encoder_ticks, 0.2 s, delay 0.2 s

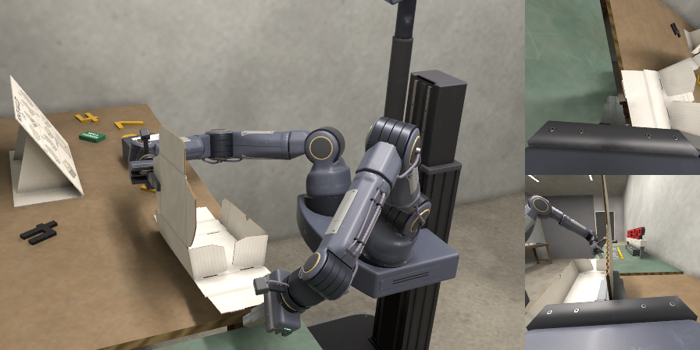R joints 38 84 90 67 -16 63 -82, 603 -50 165, 1 100 4, 100 -2 6, 3. L joints 20 31 -22 77 42 68 -67, 540 397 68, 42 -54 -73, -27 -84 47, 0. Torso joints 402. Base. Camera 905 1285 844, -36 -83 -43, -92 39 2
2482,3007,3073,2805,1861,2767,1119,3,2281,2405,1801,2929,2531,2819,1291,0,402,0,0,2048

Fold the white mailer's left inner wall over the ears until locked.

2461,2979,3045,2808,1840,2752,1141,0,2244,2384,1808,2981,2527,2773,1305,0,402,0,0,2048
